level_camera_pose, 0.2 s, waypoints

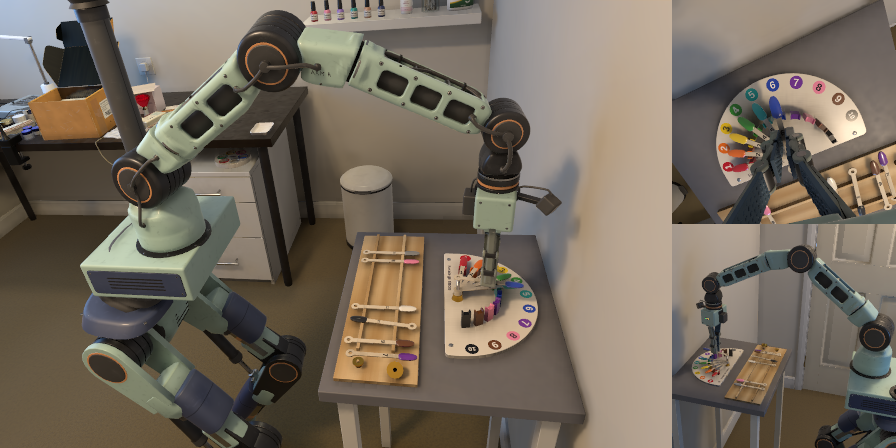R 219 573 687, 0 100 0, -33 0 -95, 7. Base. Camera 648, -5 54 84, 100 10 0
R555643422500600500467500405007 B500500500

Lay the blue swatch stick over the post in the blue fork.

R555646422499600500468500405000
